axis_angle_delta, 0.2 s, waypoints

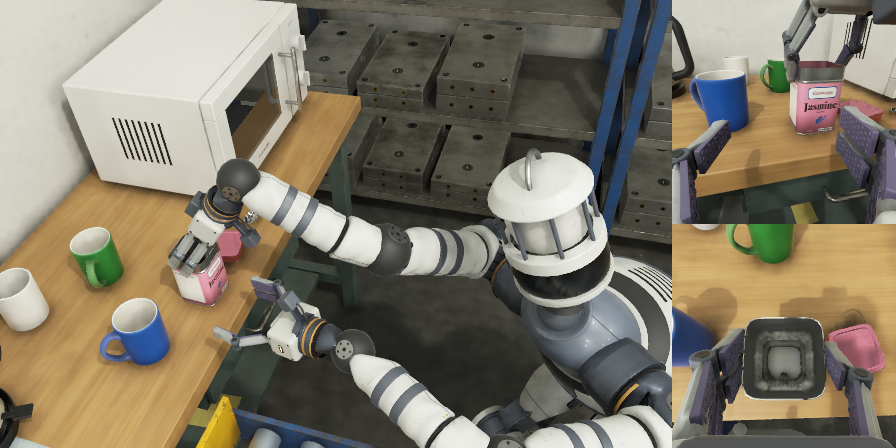R 613 -415 111, 39 -41 -82, -73 -68 -1, 73. L 582 -270 75, 53 -84 -10, -84 -54 1, 100. Camera 693 487 920, -28 -69 -67, -89 44 -8

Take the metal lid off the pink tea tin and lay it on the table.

right position: 0.0 0.0 -0.1; rotation: 0.71 0.52 -0.47 0.2; gripper: 9.9
left position: 0.0 0.0 0.0
